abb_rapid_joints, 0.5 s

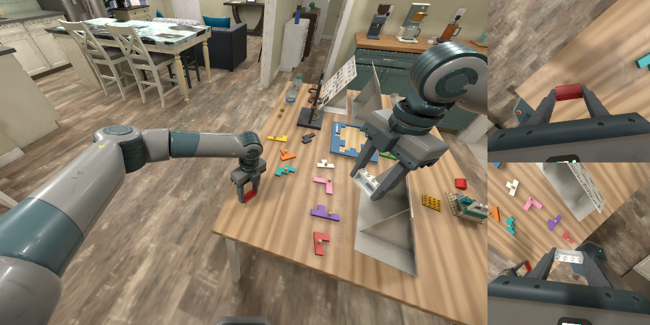R joints 99 62 -80 133 -75 100 -33, 433 -300 347, 0 0 -100, -96 -27 0, 63. L joints 78 12 -99 87 -102 78 -63, 595 -19 73, 1 0 -100, 64 -77 0, 63. Torso joints 766. Base. Head 0 45. Camera 138 -2 714, 71 0 -71, 0 -100 0
T_ROB_R: MoveAbsJ [98.7,62.0,-80.2,132.6,-75.3,100.0,-33.4], vmax, fine, tool0;
T_ROB_R: g_MoveTo 62.8;
T_ROB_L: MoveAbsJ [78.3,11.8,-99.2,87.2,-101.7,77.8,-62.9], vmax, fine, tool0;
T_ROB_L: g_MoveTo 62.8;
Set_torso [766.5];
Set_base [0.0,0.0,0.0];
Set_head [0.1,44.8];

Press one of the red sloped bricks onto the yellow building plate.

T_ROB_R: MoveAbsJ [98.8,61.9,-80.2,132.6,-75.2,100.0,-33.3], vmax, fine, tool0;
T_ROB_R: g_MoveTo 52.9;
T_ROB_L: MoveAbsJ [86.8,22.2,-95.4,103.6,-94.7,84.2,-46.1], vmax, fine, tool0;
T_ROB_L: g_MoveTo 52.9;
Set_base [0.0,0.1,0.0];
